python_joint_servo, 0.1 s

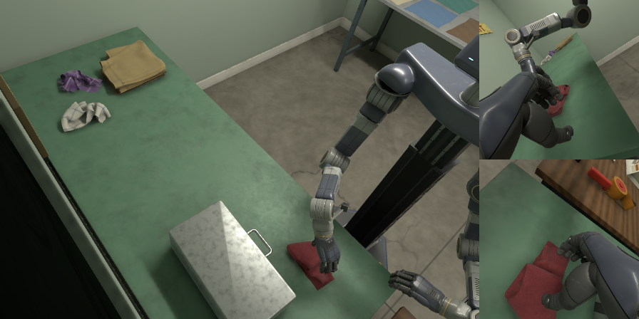R joints -12 37 -19 71 36 -90 -55, 473 53 884, 0 -15 -99, 1 99 -15, 72, tips 15 4 124, 21 89 125, 4 92 125, -12 93 122, -28 92 108. L joints 97 26 -64 89 90 -111 -89, 330 276 923, 10 -46 -88, -18 86 -47, 45, tips 15 -17 124, 21 -77 125, 4 -77 125, -13 -77 121, -28 -79 109. Torso joints 636. Base. Camera 1059 201 2041, -39 -45 -80, -83 55 10
right.servo_j([-0.218, 0.648, -0.335, 1.232, 0.621, -1.563, -0.960])
right.gripper.move(0.072)
right.move_thumb(0.015, 0.004, 0.124)
right.move_index(0.021, 0.089, 0.125)
right.move_middle(0.004, 0.092, 0.125)
right.move_ring(-0.012, 0.093, 0.122)
right.move_little(-0.028, 0.092, 0.108)
left.servo_j([1.690, 0.448, -1.122, 1.555, 1.578, -1.942, -1.547])
left.gripper.move(0.045)
left.move_thumb(0.015, -0.017, 0.124)
left.move_index(0.021, -0.077, 0.125)
left.move_middle(0.004, -0.077, 0.125)
left.move_ring(-0.013, -0.077, 0.121)
left.move_little(-0.028, -0.079, 0.109)
torso.move(0.636)
base.move(0.000, 0.000, 0.000)

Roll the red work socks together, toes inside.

right.servo_j([-0.243, 0.683, -0.363, 1.178, 0.586, -1.570, -0.954])
right.gripper.move(0.061)
right.move_thumb(0.015, 0.010, 0.124)
right.move_index(0.021, 0.083, 0.125)
right.move_middle(0.004, 0.085, 0.125)
right.move_ring(-0.012, 0.087, 0.122)
right.move_little(-0.028, 0.088, 0.109)
left.move_thumb(0.015, -0.016, 0.124)
left.move_little(-0.028, -0.080, 0.109)
